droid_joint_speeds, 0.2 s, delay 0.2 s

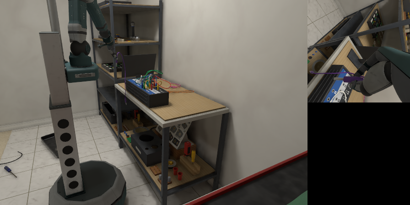R joints -46 0 142 -1 -46, 352 280 1097, 43 -18 -89, 16 98 -12, 1, tips 14 36 124, 16 58 125, 7 46 63. Torso joints 734. Base. Camera -73 -1338 1339, 40 85 -35, 91 -42 0

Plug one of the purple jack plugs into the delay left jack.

[0.34, 0.64, -0.08, -0.96, 0.02, 1.00, 0.000, 0.000, 0.000, 0.000, 0.000, 0.000, 0.000, 0.000, 0.000, 0.000, 0.000, 0.000, 0.00]
